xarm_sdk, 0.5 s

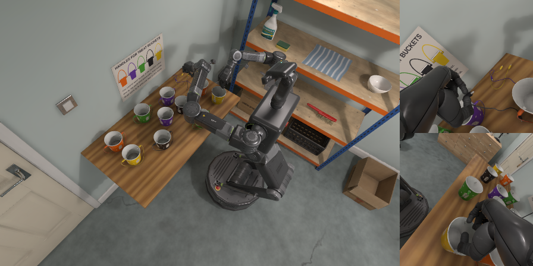R 382 -220 962, -5 1 -100, 4 100 1, 11, tips 17 29 106, 17 66 108, 6 44 74, -10 40 66, -22 39 59. L 598 -80 1057, 20 -2 -98, -93 30 -19, 1, tips 18 -35 107, 19 -55 108, 7 -45 63, -10 -43 56, -22 -42 51. Base. Camera -29 845 2143, 24 -46 -85, -83 -56 7
right.set_servo_cartesian([381.7, -219.6, 962.3, 179.7, -2.8, 177.6])
right.set_gripper_position(97)
right.move_thumb(17.2, 28.7, 105.9)
right.move_index(17.4, 65.7, 107.8)
right.move_middle(6.1, 43.6, 74.1)
right.move_ring(-9.6, 40.3, 65.8)
right.move_little(-21.5, 39.1, 59.2)
left.set_servo_cartesian([598.0, -80.4, 1056.9, -168.8, 2.5, -107.5])
left.set_gripper_position(5)
left.move_thumb(17.6, -34.5, 106.8)
left.move_index(18.7, -54.8, 108.0)
left.move_middle(6.7, -45.3, 62.8)
left.move_ring(-9.8, -43.3, 55.7)
left.move_little(-21.8, -41.6, 50.8)
base.move(0.0, 0.0, 0.0)

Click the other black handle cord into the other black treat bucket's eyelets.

right.set_servo_cartesian([381.8, -219.6, 962.3, 179.7, -2.8, 177.5])
right.set_gripper_position(101)
right.move_thumb(17.1, 28.7, 105.9)
right.move_index(17.1, 66.0, 108.4)
right.move_middle(6.5, 43.8, 74.3)
right.move_ring(-9.6, 40.3, 66.0)
right.move_little(-21.4, 39.2, 59.2)
left.set_servo_cartesian([588.8, -81.9, 1097.8, -163.5, 0.6, -109.5])
left.set_gripper_position(0)
left.move_thumb(18.4, -41.7, 102.9)
left.move_index(19.6, -48.0, 104.1)
left.move_middle(6.7, -45.5, 62.8)
left.move_ring(-9.9, -43.5, 55.5)
left.move_little(-21.4, -41.6, 50.8)
base.move(0.0, -0.2, 0.0)
